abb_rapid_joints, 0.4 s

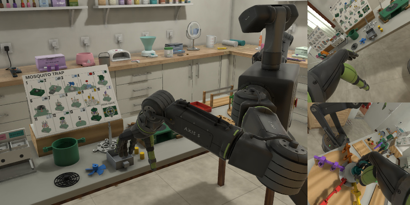R joints 1 114 -60 63 -11 89 34, 174 -638 125, -1 -1 -100, 14 99 -1, 26, tips 14 28 123, 21 70 125, 4 68 125, -12 63 122, -27 64 109. L joints 94 117 -77 122 107 -69 -15, 287 450 220, 0 0 -100, -94 35 0, 96, tips 15 12 123, 21 -106 124, 4 -106 125, -13 -107 122, -28 -104 102. Torso joints 352. Base. Camera -113 1055 646, 47 -82 -33, -87 -49 -2
T_ROB_R: MoveAbsJ [1.4,114.2,-59.9,63.2,-11.4,89.2,34.0], vmax, fine, tool0;
T_ROB_R: g_MoveTo 26.2;
T_ROB_R: Set_thumb [14.1,27.7,123.5];
T_ROB_R: Set_index [20.8,69.8,125.3];
T_ROB_R: Set_middle [3.9,67.9,125.1];
T_ROB_R: Set_ring [-12.1,62.6,121.7];
T_ROB_R: Set_little [-27.2,64.5,109.2];
T_ROB_L: MoveAbsJ [94.0,117.2,-77.3,122.0,106.8,-68.9,-15.1], vmax, fine, tool0;
T_ROB_L: g_MoveTo 96.0;
T_ROB_L: Set_thumb [15.1,12.0,123.1];
T_ROB_L: Set_index [21.1,-105.7,124.2];
T_ROB_L: Set_middle [4.0,-106.2,125.3];
T_ROB_L: Set_ring [-12.5,-106.9,121.5];
T_ROB_L: Set_little [-28.1,-104.4,102.2];
Set_torso [352.0];
Set_base [0.0,0.0,0.0];

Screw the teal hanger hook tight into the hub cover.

T_ROB_R: MoveAbsJ [11.4,124.7,-80.1,81.4,15.1,61.7,56.6], vmax, fine, tool0;
T_ROB_R: g_MoveTo 10.4;
T_ROB_R: Set_thumb [18.9,54.4,114.6];
T_ROB_R: Set_index [20.2,51.2,120.4];
T_ROB_R: Set_middle [4.5,59.7,123.0];
T_ROB_R: Set_ring [-12.2,62.5,121.8];
T_ROB_R: Set_little [-27.1,64.4,109.3];
T_ROB_L: MoveAbsJ [93.9,117.0,-77.3,121.9,106.7,-68.9,-15.1], vmax, fine, tool0;
Set_base [0.1,0.0,0.0];
